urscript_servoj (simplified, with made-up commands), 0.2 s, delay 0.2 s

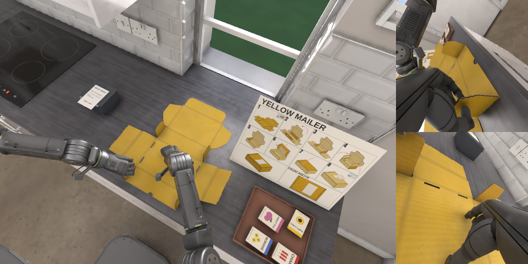R joints 41 16 -54 77 49 -56 -13, 548 11 9, 1 1 -100, 56 83 1, 64, tips 12 -13 101, 12 91 103, 5 37 63, -8 34 55, -18 33 50. L joints 52 57 -84 119 54 -33 -23, 431 108 52, 37 -2 -93, -10 99 -7, 4, tips 15 -25 91, 16 -47 92, 5 -37 63, -8 -34 56, -18 -33 50. Torso joints 851. Base. Camera 290 -220 844, 46 20 -87, 48 -88 5
right: servoj([0.7204, 0.2727, -0.9488, 1.3506, 0.8499, -0.9815, -0.2267])
right: rq_move(52)
right: set_thumb([0.012, -0.013, 0.101])
right: set_index([0.012, 0.091, 0.103])
right: set_middle([0.005, 0.037, 0.063])
right: set_ring([-0.008, 0.034, 0.055])
right: set_little([-0.018, 0.033, 0.050])
left: servoj([0.9106, 0.9966, -1.4614, 2.0762, 0.9397, -0.5696, -0.4052])
left: rq_move(243)
left: set_thumb([0.015, -0.025, 0.091])
left: set_index([0.016, -0.047, 0.092])
left: set_middle([0.005, -0.037, 0.063])
left: set_ring([-0.008, -0.034, 0.056])
left: set_little([-0.018, -0.033, 0.050])
set_torso([0.851])
set_base([0.000, 0.000, 0.0000])

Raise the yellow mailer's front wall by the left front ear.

right: servoj([0.7141, 0.2632, -0.9556, 1.3189, 0.8496, -0.9705, -0.2362])
right: rq_move(47)
right: set_thumb([0.016, -0.014, 0.100])
right: set_index([0.015, 0.094, 0.101])
left: servoj([0.9317, 0.9843, -1.4739, 2.0699, 0.9664, -0.5881, -0.4423])
left: rq_move(255)
left: set_thumb([0.015, -0.032, 0.090])
left: set_index([0.016, -0.042, 0.091])
left: set_little([-0.018, -0.033, 0.051])
set_torso([0.850])
set_base([0.000, 0.000, -0.0007])
